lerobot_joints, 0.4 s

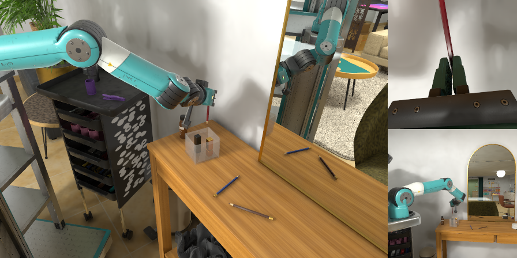R joints -12 74 57 -51 6 143, 831 238 221, 23 84 -49, -97 26 -2, 7. Torso joints 788. Camera 944 -666 688, -15 82 -55, 98 18 0
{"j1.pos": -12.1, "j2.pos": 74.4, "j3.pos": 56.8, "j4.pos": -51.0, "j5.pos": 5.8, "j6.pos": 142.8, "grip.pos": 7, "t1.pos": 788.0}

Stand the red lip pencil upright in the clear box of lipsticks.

{"j1.pos": -12.1, "j2.pos": 82.4, "j3.pos": 51.0, "j4.pos": -50.8, "j5.pos": 3.9, "j6.pos": 141.6, "grip.pos": 0, "t1.pos": 788.0}
